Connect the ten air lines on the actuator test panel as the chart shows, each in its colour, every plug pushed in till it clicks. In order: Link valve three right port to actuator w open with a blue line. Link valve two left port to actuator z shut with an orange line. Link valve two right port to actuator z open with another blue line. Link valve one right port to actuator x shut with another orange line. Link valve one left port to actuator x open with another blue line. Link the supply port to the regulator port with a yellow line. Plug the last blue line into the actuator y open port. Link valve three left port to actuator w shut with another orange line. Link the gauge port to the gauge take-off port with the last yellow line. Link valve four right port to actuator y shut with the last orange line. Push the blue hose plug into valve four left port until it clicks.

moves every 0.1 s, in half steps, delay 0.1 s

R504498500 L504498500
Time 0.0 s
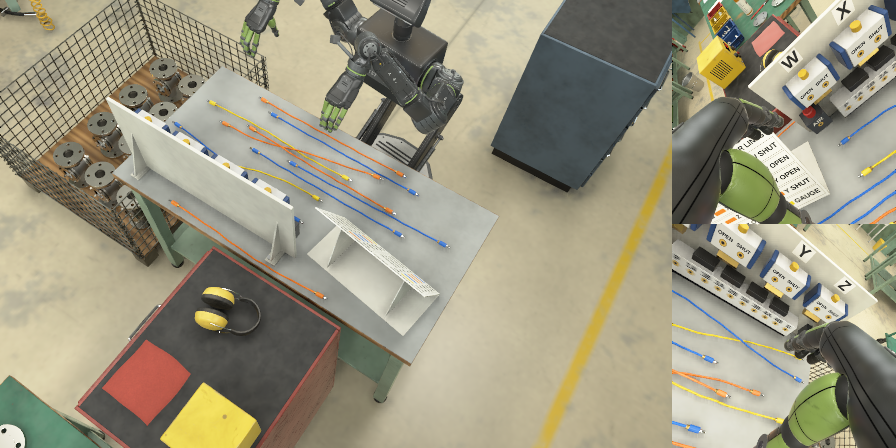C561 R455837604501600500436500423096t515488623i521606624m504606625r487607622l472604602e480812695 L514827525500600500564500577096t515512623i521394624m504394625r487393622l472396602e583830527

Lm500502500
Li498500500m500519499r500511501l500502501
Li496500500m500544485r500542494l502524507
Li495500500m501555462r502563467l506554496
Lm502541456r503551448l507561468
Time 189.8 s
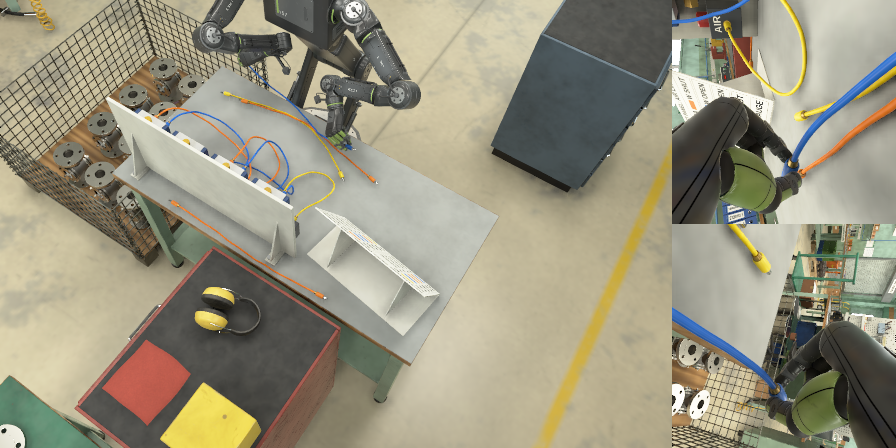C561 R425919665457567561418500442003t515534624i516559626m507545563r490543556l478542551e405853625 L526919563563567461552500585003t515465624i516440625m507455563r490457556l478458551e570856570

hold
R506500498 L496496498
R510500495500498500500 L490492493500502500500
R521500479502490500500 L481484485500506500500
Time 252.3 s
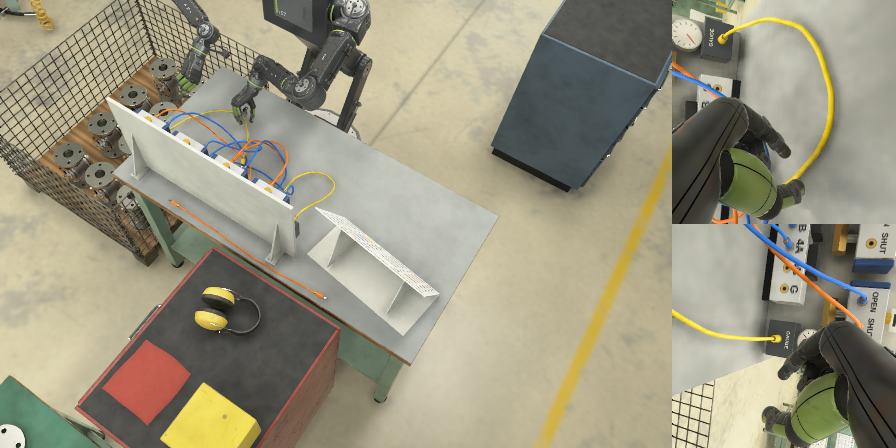C561 R373901611428567484521500402017t515524624i515569626m507544574r490540566l479539559e360846703 L431928595514587452596500527013t515473624i515434625m506456574r490460566l478462559e493858569

L502514500500502502500
L502508500
Lt501499500
L504504500t502495499i501504499m500500499r500500499l501499500
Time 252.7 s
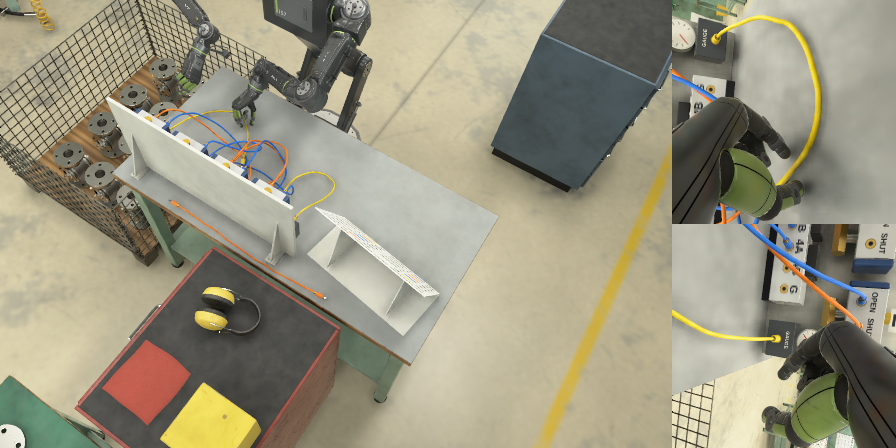C561 R373901612428567484521499402017t515524624i515569626m507544574r490540566l479539559e360846703 L431931595513586451597501526013t514473624i515434625m506457574r490460566l478462559e494860570

Lt502490498i501508498m500500497r500500497l501499498
Lt502489498i501510498
L506502504t502491498i501508498m500500497r500500497l501500497
L506500508t501494499i501506499m500500497r500500497
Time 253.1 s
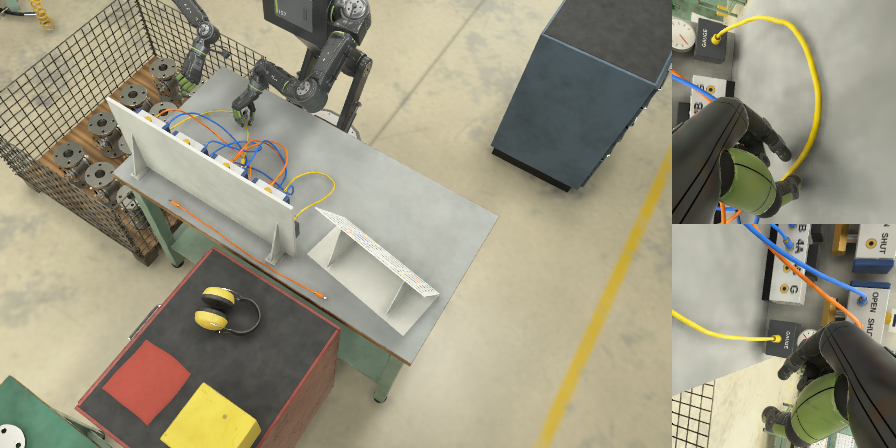C561 R373901611428567484521500402017t515524624i515569626m507544574r490540566l479539559e360846703 L431931595512587451597501526003t514466623i516440624m506457571r490460564l479461558e494861570

L505498518t501496499i501504499m500500497l500500498
L506492530m500500497r500500497l500500498
L510490539t500497500i500503500m500500497l500500498
L516488541500498500500t500499500i500502500m500500497r500499497l500499498
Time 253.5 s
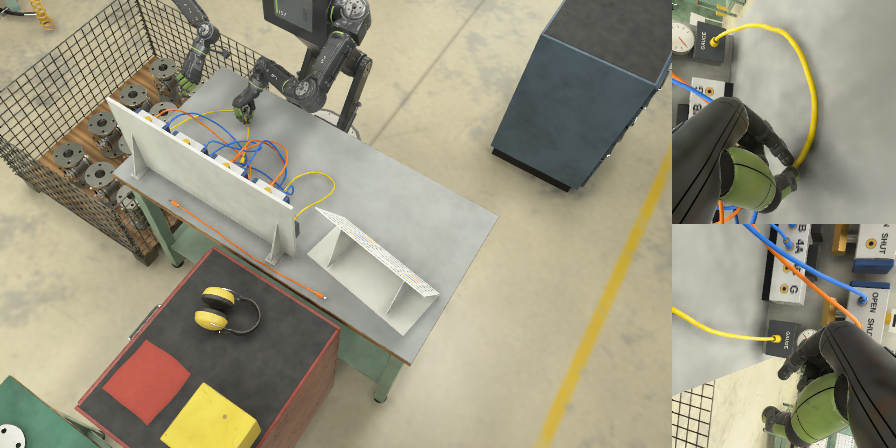C561 R373901611428567484521500402017t515524624i515569626m507544574r490540566l479539559e360846703 L431931599513587452597500526000t516460622i517445623m506457568r490460561l479461555e493862571

L522490541t500502501i499499501m500500497l500499498e483510517
L526494544500496500500m500499499e483510515
L530496540500494500500m500499501r499499500l500499500
L532496538500494500500t500499500i500501500
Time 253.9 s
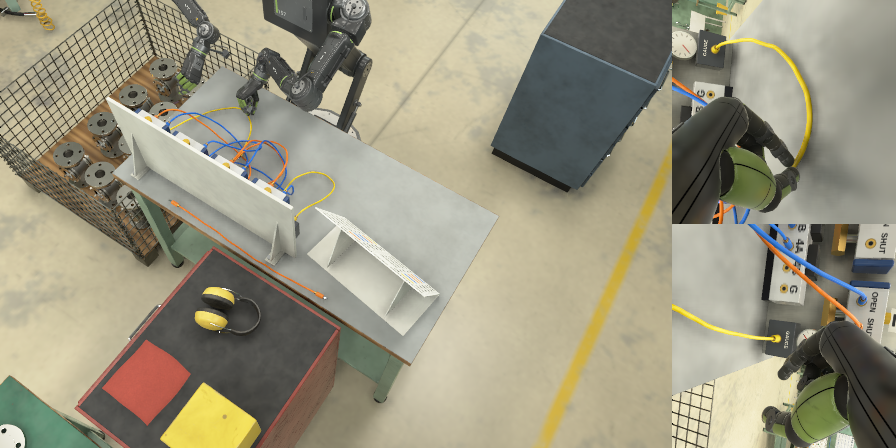C561 R373901611428567484521500402017t515524624i515569626m507544574r490540566l479539559e360846703 L435929608513587452596500528000t516461622i516444624m506456564r490459558l479460552e489864574

L533496526498488498500t500500502i500499502m500501509r500501508l500502507
L533498510496478498500i500500502m500501509
L534502498494472496500t500499501i500501501
L531502492494472496500t499496500i500505500
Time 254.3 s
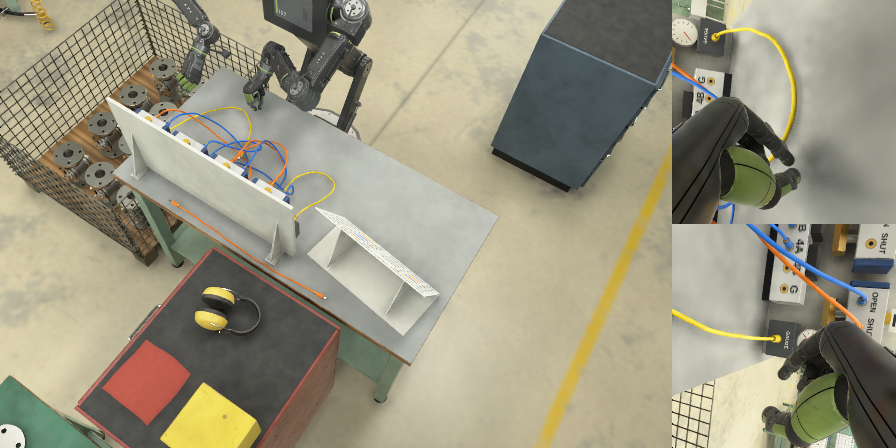C561 R373901611428567484521500402017t515524624i515569626m507544574r490540566l479539559e360846703 L442929613519586453593500537000t515462624i516443626m506457572r490460564l478461558e488869578

L518500493t500496500i501505500
L508498498500496500500t500496499i501506498m500500499
Lt501490497i502511496m500500497r500500498l501499498
Lt501487496i502513495r500500497l501499497
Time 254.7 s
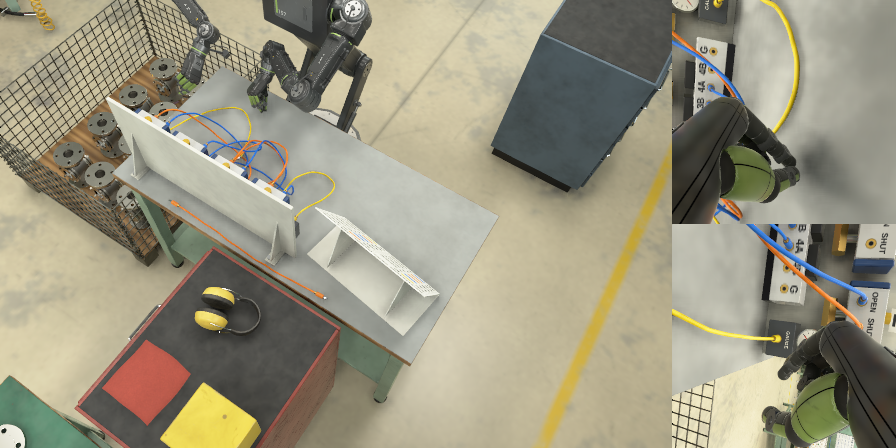C561 R373901611428567484521500402017t515524624i515569626m507544574r490540566l479539559e360846703 L446930612526585454588499548000t515459625i517447626m506457574r490460566l478461559e489872580

Lt500496500i500501500m500500497r500500497
Lt500497500i499498501r500499498
Li500498501m500500501r500499501l500500501
Lt501495498i501503499
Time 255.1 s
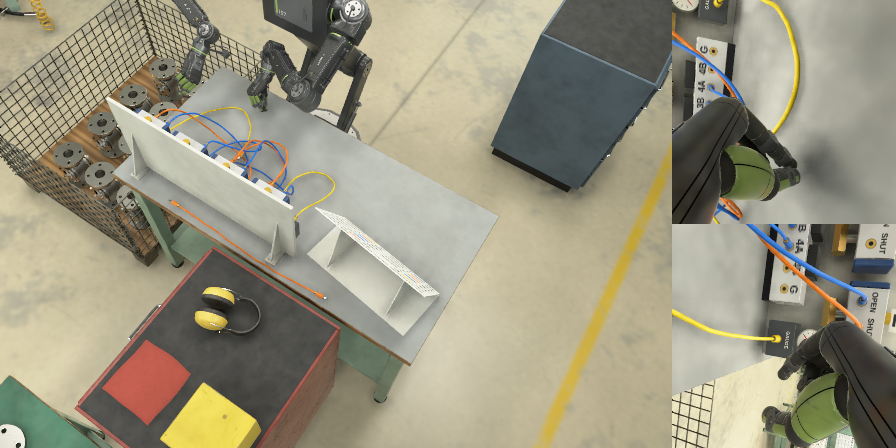C561 R373901611428567484521500402017t515524624i515569626m507544574r490540566l479539559e360846703 L446930612526585454588499548000t514460626i517449626m506457571r490460563l479460556e489872580

Lt501495498m500500501r500500501
Lt501495498
Lt501494498i501505498m500500499r500500499l500500499
R500496500 L500496498t501499499i500501499l500500499
R498492500 L494492496t500510500i498491501m500500501r500500501l500500501
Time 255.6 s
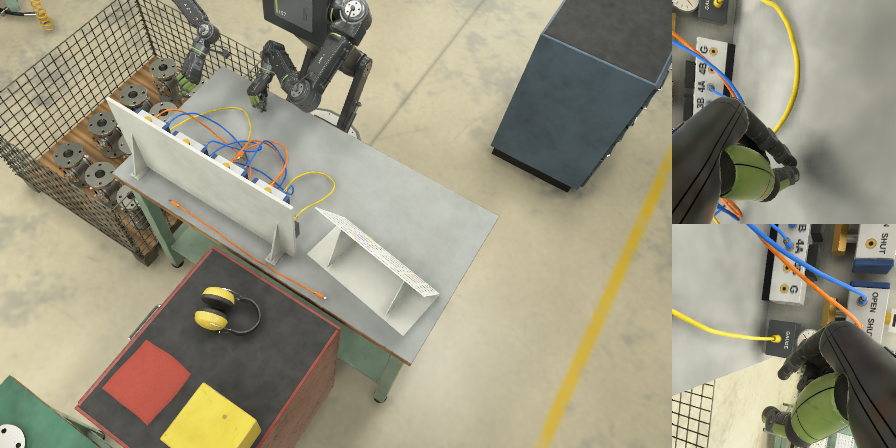C561 R373901611428567484521500402017t515524624i515569626m507544574r490540566l479539559e360846703 L446930612526585454588499548000t515459625i517448626m506457572r490459564l479460557e489872580

R492488502 L479482489500504500500t500517500i498482501m500500503r500500502
R486482503 L463472482500510500500t500516500i498484500l500500502
R477474509 L443466479498518500500r500500502
R471470514 L427464480498524500500
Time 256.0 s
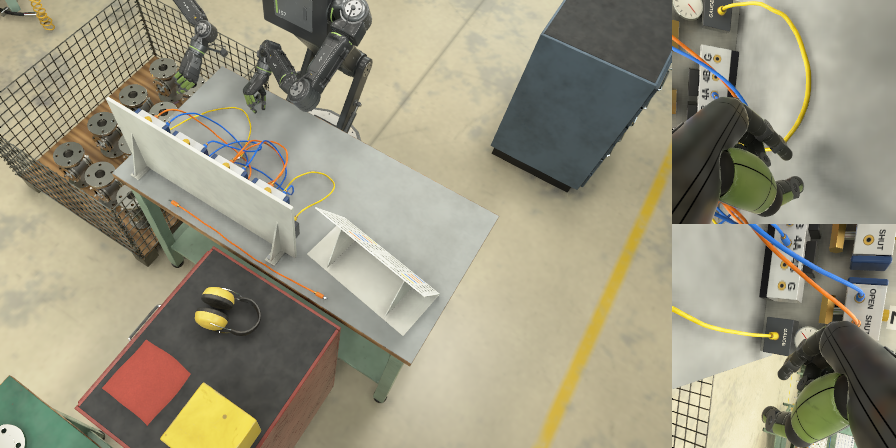C561 R371899612428567484521500402017t515524624i515569626m507544574r490540566l479539559e360845704 L441926610525585453589499545013t515472625i515433626m506457574r490459565l479461558e488869578

R467464522 L415466483498530502500e488472495
R465458524 L409470485498532502500e496492500
R466454526 L407474485498532502500e500512506
R468454526 L407480487498532502500e501528514
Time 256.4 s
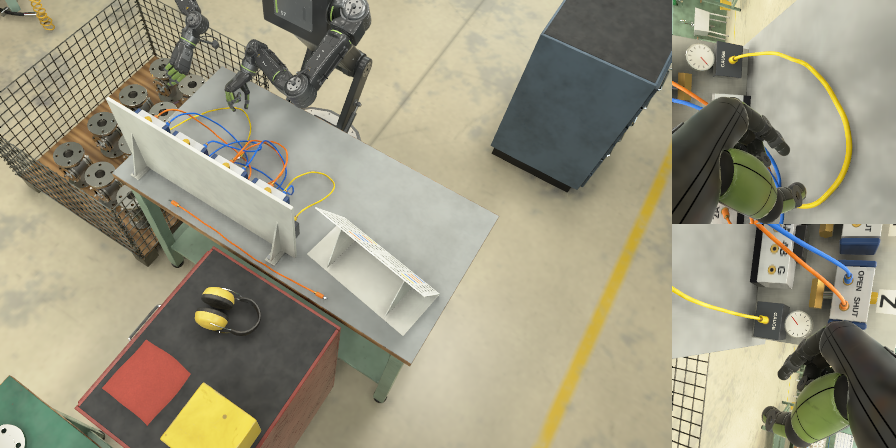C561 R363892616428567484521499402017t515524624i515569626m507544574r490540566l479539559e362840714 L423919605515584447597499526018t515476624i515430626m506457574r490459566l479460559e485863577

R469452524 L407484487498532502500e501536520
R469450522 L407488485498532502500e497536526
R469450522 L407492483498532502500e489524525
R469450522 L405494481498532504500e475500523
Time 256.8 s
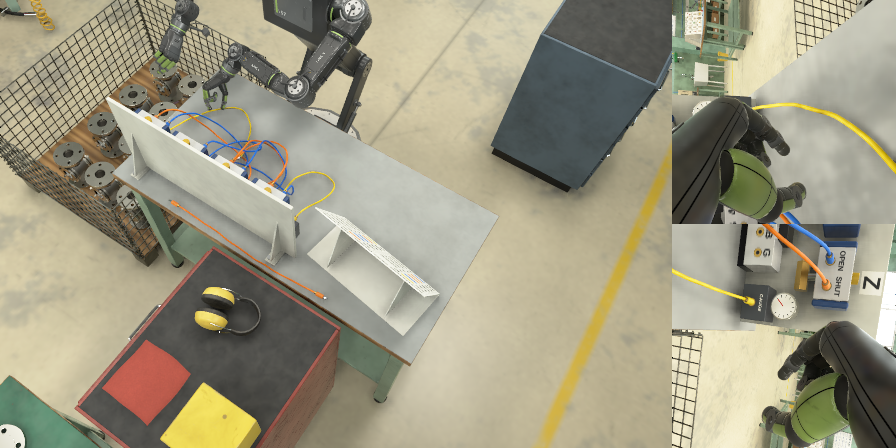C561 R356882621428567484521499402017t515524624i515569626m507544574r490540566l479539559e365836724 L401916602503583444600499503018t515476624i515430626m506457574r490459566l479460559e484869581

R471454518 L407500477498532504500
R473460515 L413502475498530502500
R475472509 L427506476500522502500
R480484507 L445508477500514502500
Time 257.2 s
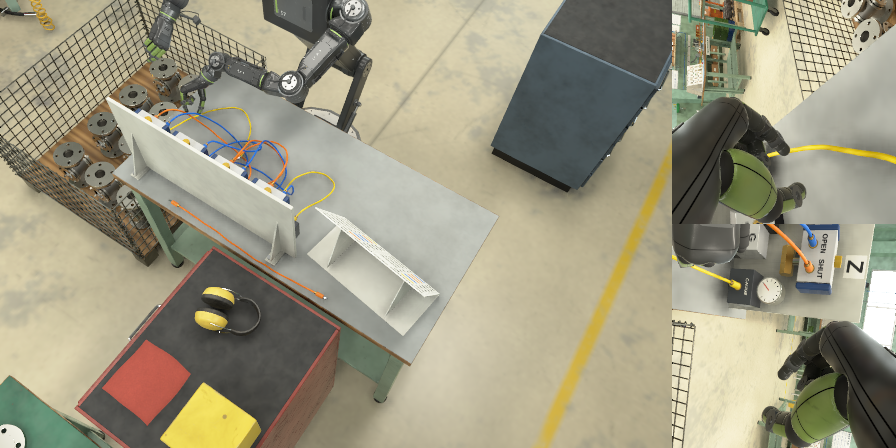C561 R349873625428567484521499402017t515524624i515569626m507544574r490540566l479539559e368834730 L381916596490582444598499481018t515476624i515430626m506457574r490459566l479460559e478867586

R486490503 L467508482500508502500
R494496502 L485504489
R500498500 L496500496
L502500498
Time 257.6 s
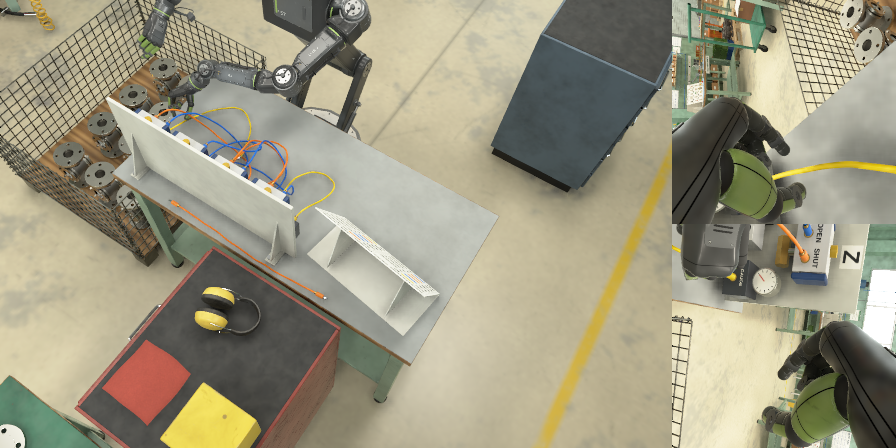C561 R345871625428567484521499402017t515524624i515569626m507544574r490540566l479539559e368834731 L372918592486582445597499474018t515476624i515430626m506457574r490459566l479460559e474865590

hold
hold
L500506498t500495500i500505500
L496514496t500495499i500504499
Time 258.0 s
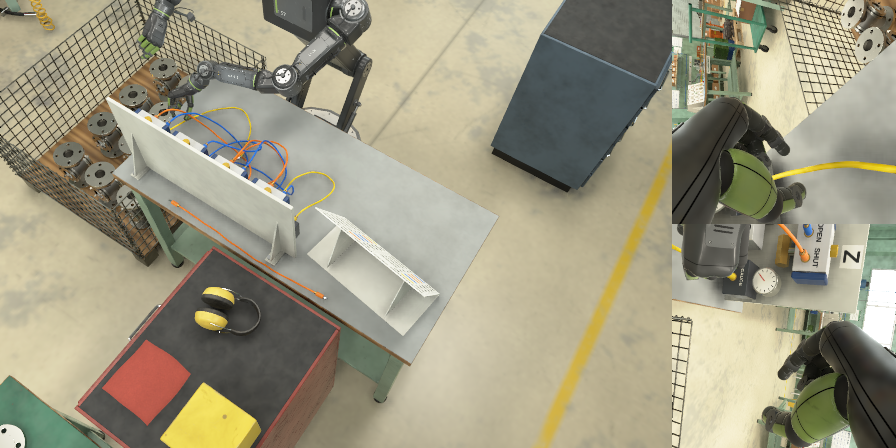C561 R345871625428567484521499402017t515524624i515569626m507544574r490540566l479539559e368834731 L371918592485582445597500474018t515476624i515430626m506457574r490459566l479460559e474865590

L492524494t500495500i500504500
L488530493t500497499i500503499
L491530489t500499500i500501500
L495524486t500498499i500503499
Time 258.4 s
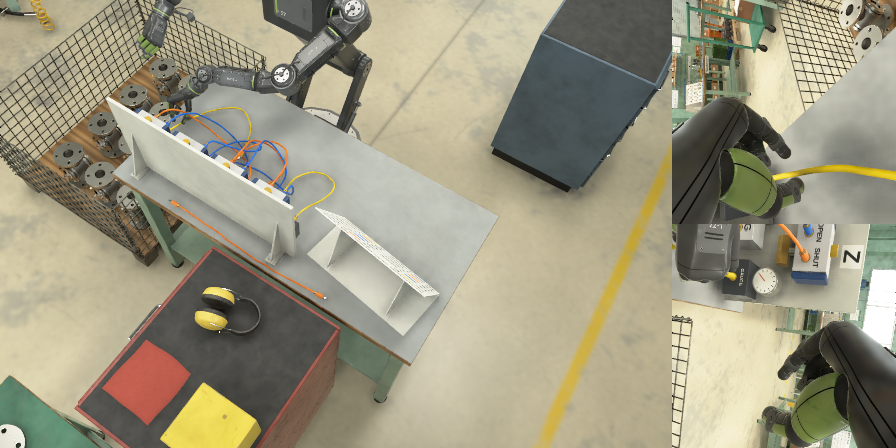C561 R345871625428567484521499402017t515524624i515569626m507544574r490540566l479539559e368834731 L369924591486582445597500474010t515471624i515434625m506457574r490459566l479460559e472867593

L499522484t500500501i500500501
L499520486t500499500i500502500r500500499
L499514490t501494499i501507498m500500497r500500497l500500498
L500510492t500501501i499500500m500500501r500501500l500500501
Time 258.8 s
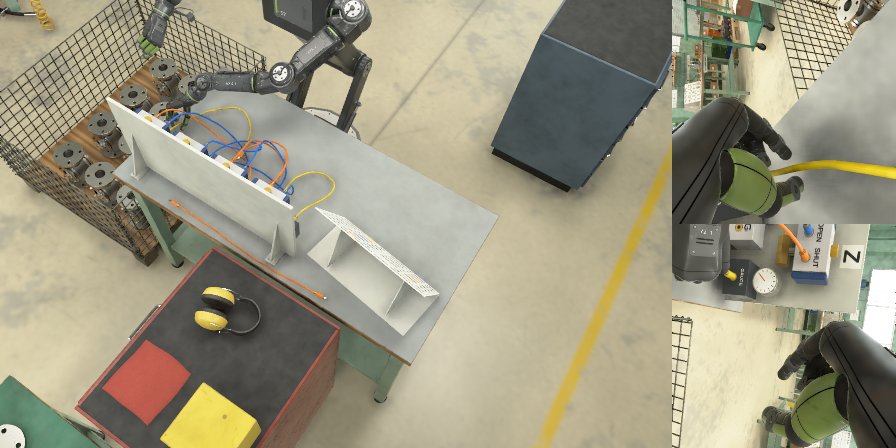C561 R345871625428567484521499402017t515524624i515569626m507544574r490540566l479539559e368834731 L368929587486582445597500474009t515470624i515436626m506457574r490459566l479460559e471869596

Lm500500501
Lt499504501i499496501l500500501
hold
Lt500493500i501506500
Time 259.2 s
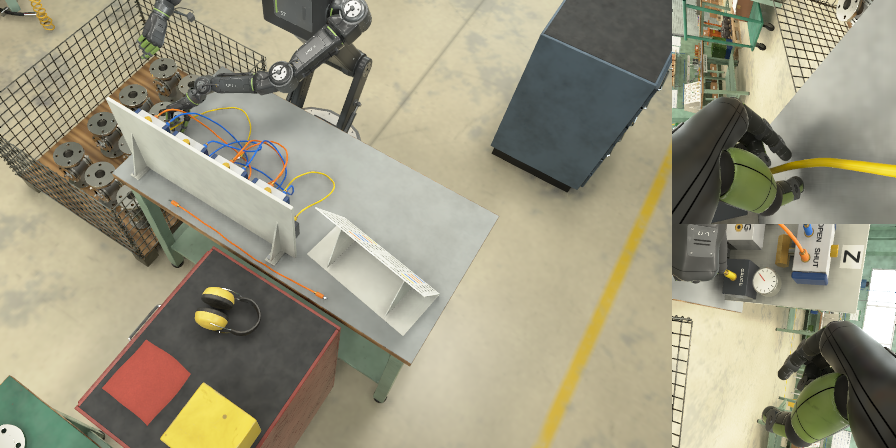C561 R345871625428567484521499402017t515524624i515569626m507544574r490540566l479539559e368834731 L368931586485582445597500474009t515471625i515436625m506457574r490460566l478461560e470869597

Lt500494500i501505500
Lt500494500i501505500
Lt500494500i500506500
Li500505500
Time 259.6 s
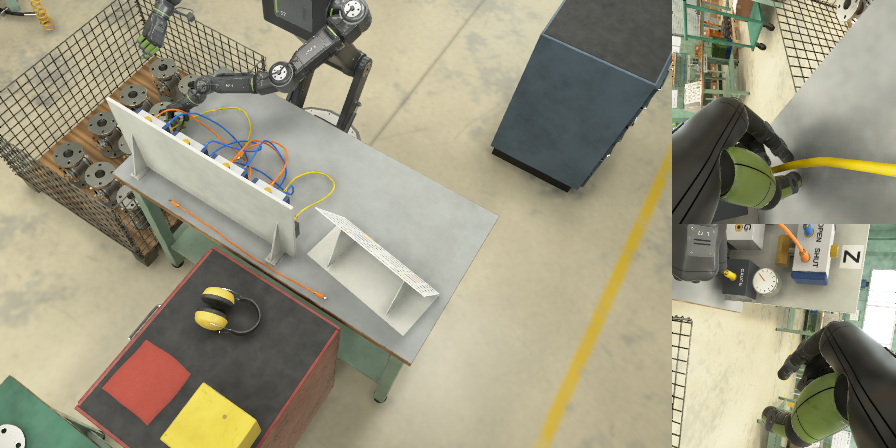C561 R345871625428567484521499402017t515524624i515569626m507544574r490540566l479539559e368834731 L368931586485582445597500474000t515464625i516441626m506457574r490460566l478461559e470869597

Lt500495500i500506500
Lt500494499i501506499
Lt500493500i501506499
Li501506498
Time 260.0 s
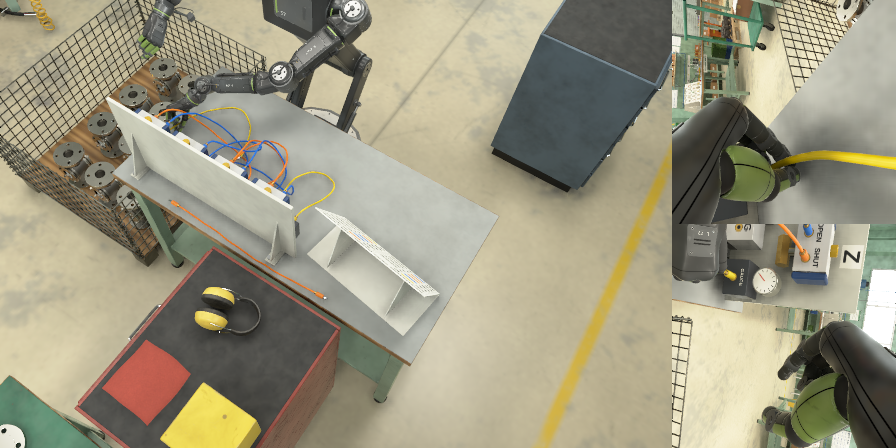C561 R345871625428567484521499402017t515524624i515569626m507544574r490540566l479539559e368834731 L368931586485582445597500474000t515459625i516447626m506457574r490460566l478461559e470869597

Lt500494499
Lt500492497i501508497m500500499r500499500l501500500
Lt501487496i502512496m500500497r500499498l501500498
Lt502485494i503516494r500500497
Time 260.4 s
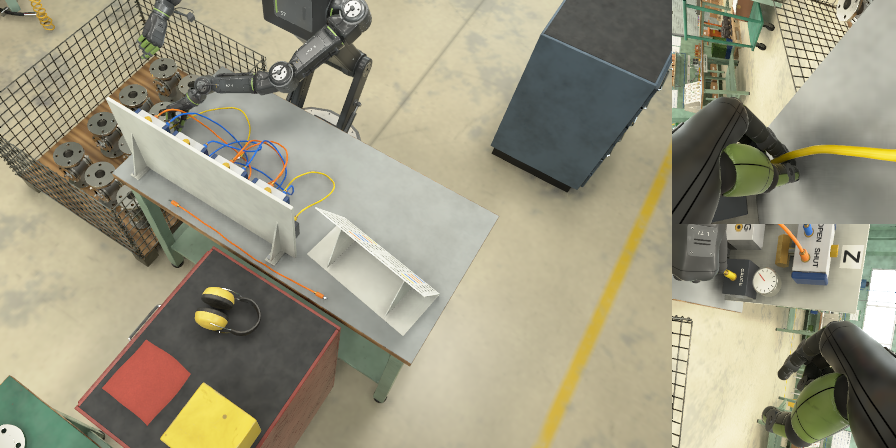C561 R345871625428567484521499402017t515524624i515569626m507544574r490540566l479539559e368834731 L368931586485582445597500474000t515458626i516447626m506457574r491460566l479460559e470869597

Lm500500497r500500497l501500497
Lm500500497r499500497
Lt501485495m500500497r500500497l500500498
L504496500m500500497r500500497l500500498
Lm500500497r500500497l500500498
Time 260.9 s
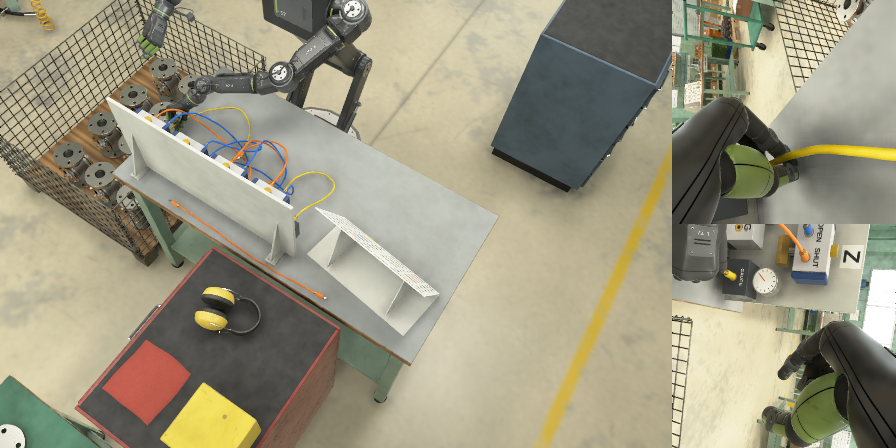C561 R345871625428567484521499402017t515524624i515569626m507544574r490540566l479539559e368834731 L368931586485582445597500474000t515457625i518448626m506456569r490460562l479460556e470869597

Lm500500497r500500497l500499498
Lm500500497r500499497l500499498
Lm500500497l500499498
Lm500499498l500499498
Lm500499498r499499499
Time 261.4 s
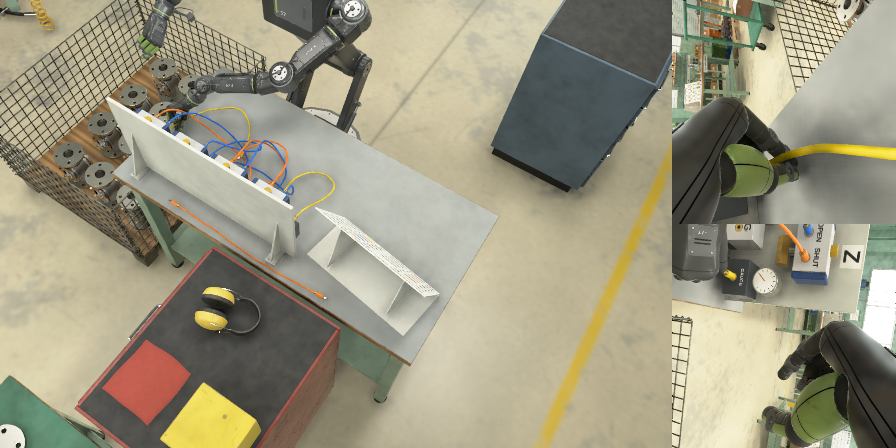C561 R345871625428567484521499402017t515524624i515569626m507544574r490540566l479539559e368834731 L368931586485582445597500474000t515457625i518448626m506456564r491459557l478459552e470869597

Lm500499499l500499499
Lr499498499
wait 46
L510496509500502500500
L519494519500504500500
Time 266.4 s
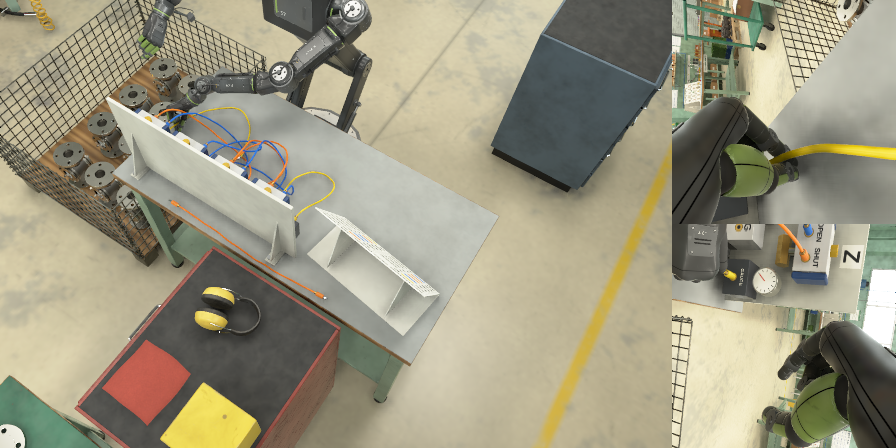C561 R345871625428567484521499402017t515524624i515569626m507544574r490540566l479539559e368834731 L368931586485582445597500474000t514457625i518448626m506455563r490457556l478458551e470869597

L532490532500508502500e522504469
L542488544500510502500
L547486549500512500500
L551488551500514498500e536520474
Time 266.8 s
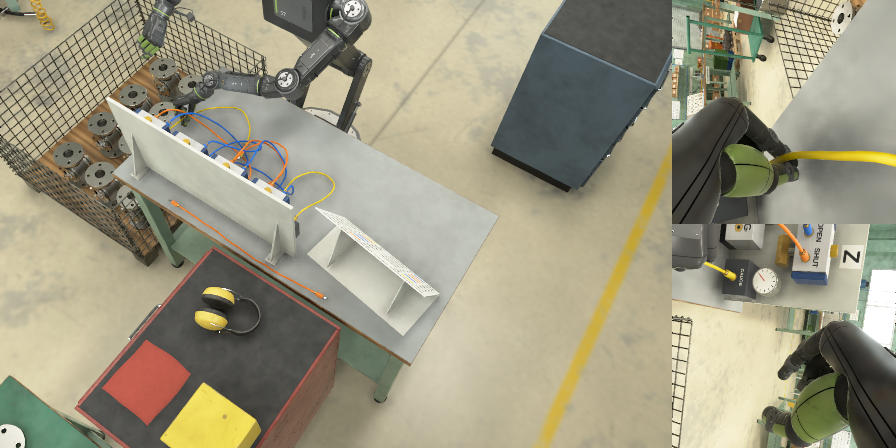C561 R345871625428567484521499402017t515524624i515569626m507544574r490540566l479539559e368834731 L374929594481582445595501468000t514457625i518448626m506455563r490457556l478458551e476870591

L555490549500516498500e541528478
L558490545500518500500
L560488543502520500500
L562490542500520500500
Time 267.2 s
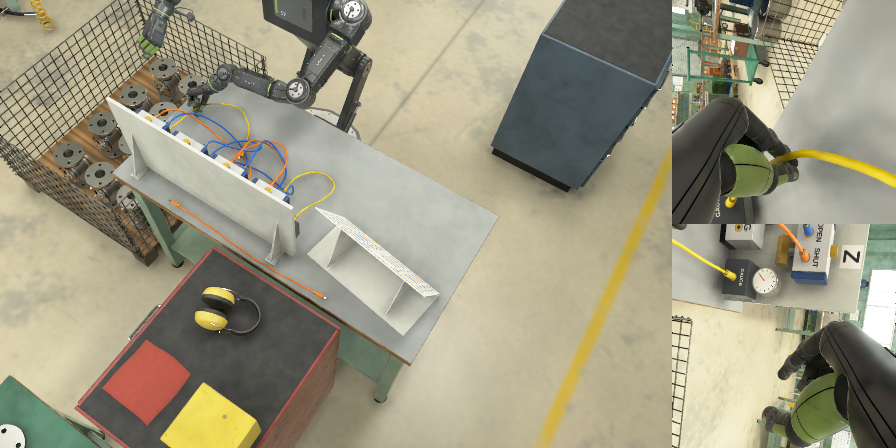C561 R345871625428567484521499402017t515524624i515569626m507544574r490540566l479539559e368834731 L385927604475582448590500456000t514457625i518448626m506455563r490457556l478458551e485875585

L562490540500518500500
L564488536500518498500
L567486528500520498500
L569482522500520500500
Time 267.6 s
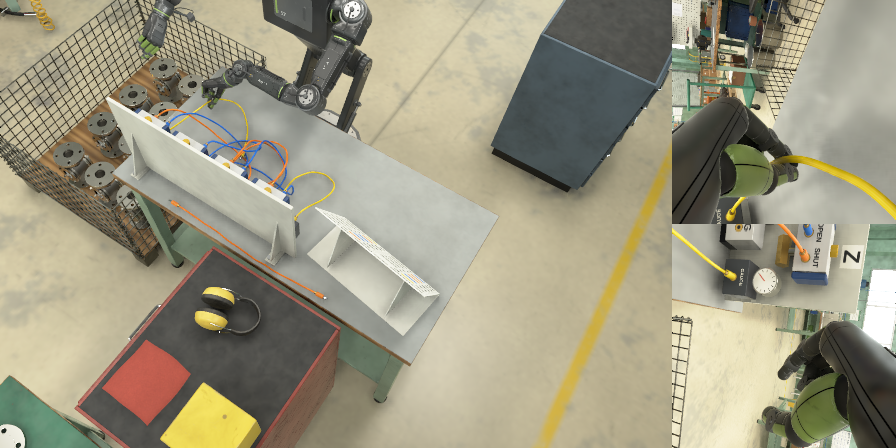C561 R345871625428567484521499402017t515524624i515569626m507544574r490540566l479539559e368834731 L398925612468582452583500444000t514457625i518448626m506455563r490457556l478458551e494876579

L571482520502520500500
L571482518500520500500
L573480518500522500500
L575478518500522498500e544470466
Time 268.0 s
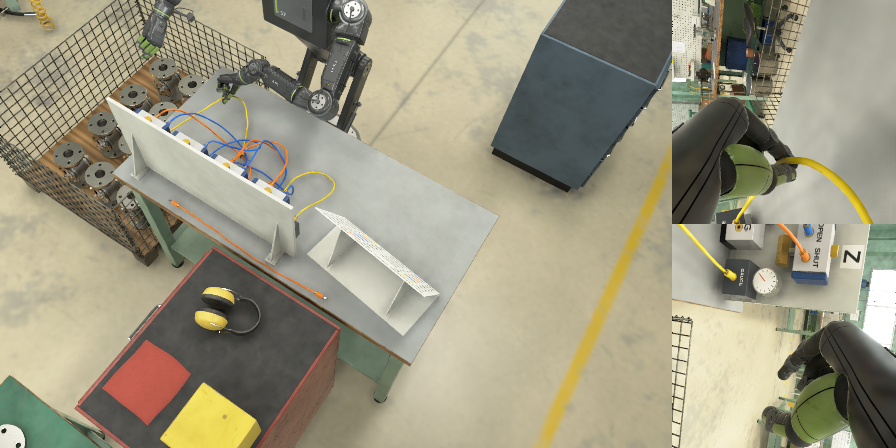C561 R345871625428567484521499402017t515524624i515569626m507544574r490540566l479539559e368834731 L412921615461581457574500432000t511456625i519449626m506455563r490457556l478458551e504874572

L577476514502522498500e546464467
L577474512502522500500e550462467
L580472509502522500500e554458469
L580468505502522498500
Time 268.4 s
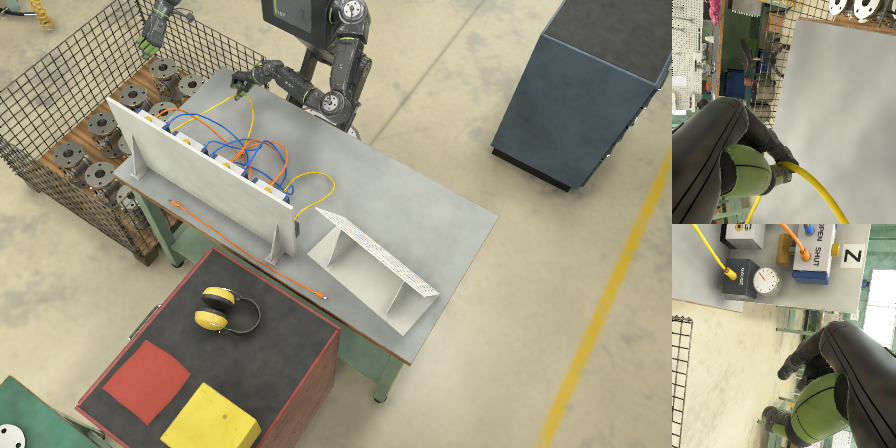C561 R345871625428567484521499402017t515524624i515569626m507544574r490540566l479539559e368834732 L425917616455581464563500422000t507455624i519453624m506455563r490457556l478458551e515867565

L582466503502522498500
L582466503502522500500
L582468503502522500500
L582470501502522498500
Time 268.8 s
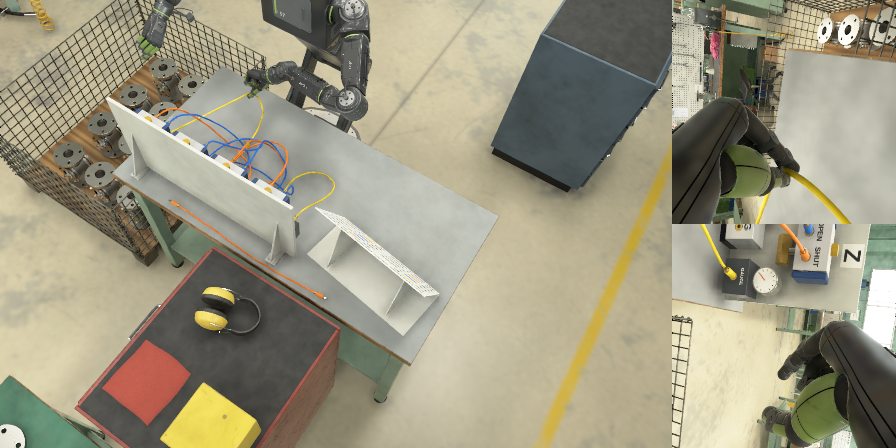C561 R345871625428567484521499402017t515524624i515569626m507544574r490540566l479539559e368834732 L438910613450581471550500413000t503458624i519455623m506455563r490457556l478458551e528855559

L584474495502522498500
L587478489502520498500i500505498
L591480489504520498500t519479497i500504498
L566482466500518502500t512484496
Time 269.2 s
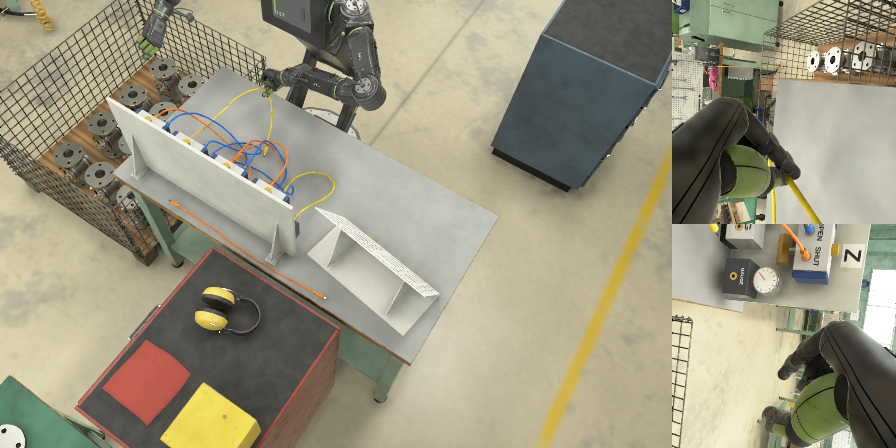C561 R345871625427567484521499402017t515524624i515569626m507544574r490540566l479539559e368834732 L454906611447582480536500407000t504456624i519460622m506455563r490457556l478458551e541839557

L536492470500512500500e483386509
L511498477498506498500e473424509
L503500482e473450509
L496496498500504502500e512516499
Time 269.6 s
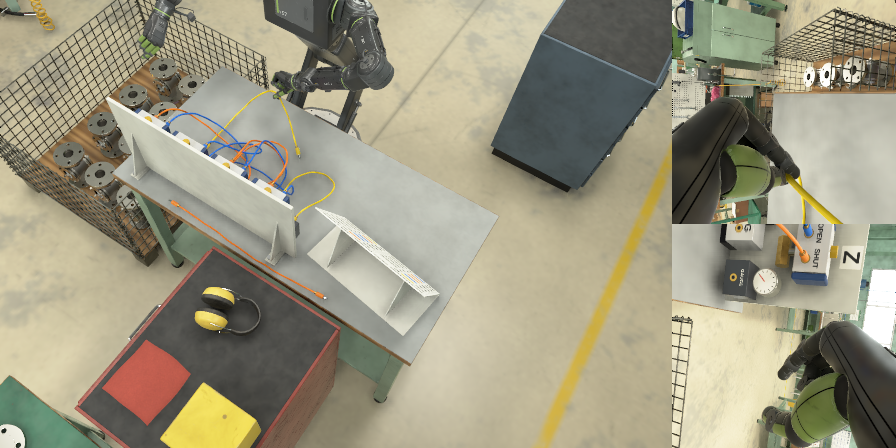C561 R345871625428567484521499402017t515524624i515569626m507544574r490540566l479539559e368834731 L462905607445582485528501404000t504456624i519460622m506454563r490457556l478458551e543818559

L498494506502506504500e572600496
Re500500502 L517494489500504502500e611638512
L532496470496500498500e601600526
L527498476498500498500e557544521
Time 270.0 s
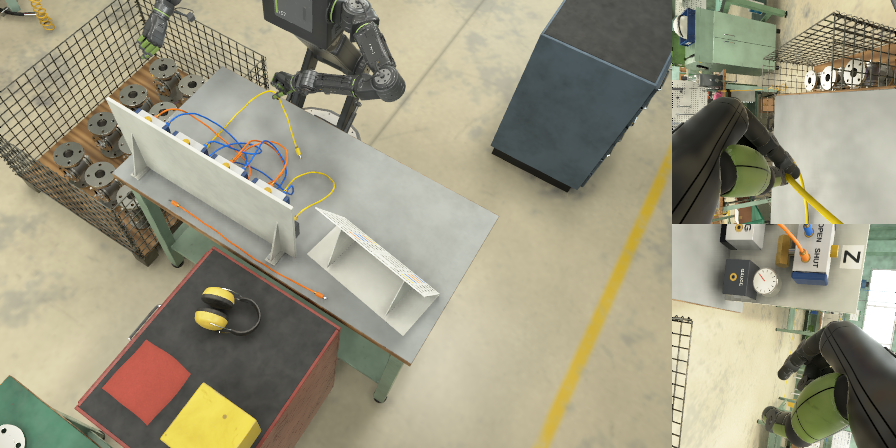C561 R345871625427567484521499402017t515524624i515569626m507544574r490540566l479539559e368834732 L463904605444582486526501403000t504456624i519460622m506454563r490457556l478458551e554833560

L515498487500504500500e523512511
L513502485500506500500e516502509
L518514471498510500500
L520528461500514500500
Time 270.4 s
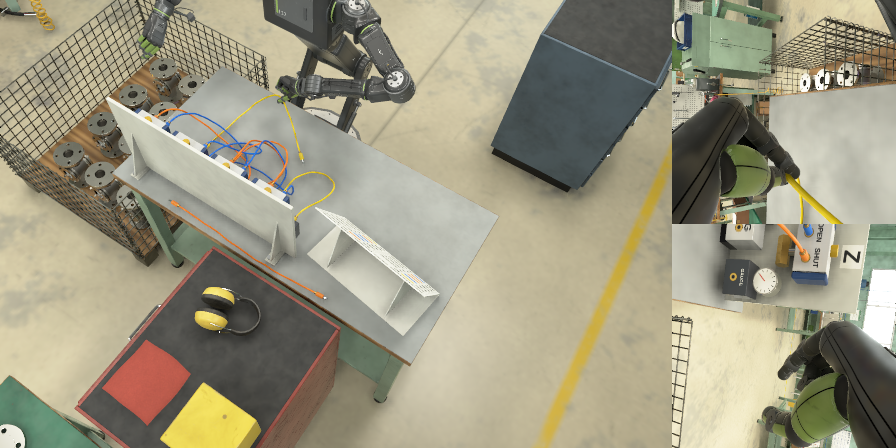C561 R345871625428567484521499402017t515524624i515569626m507544574r490540566l479539559e368834731 L467904601444582487522500403000t504456624i519460622m506454563r490457556l478458551e563838563

L512542457500516500500
L500550458500516500500
L492556465500514500500
L487558473498512500500
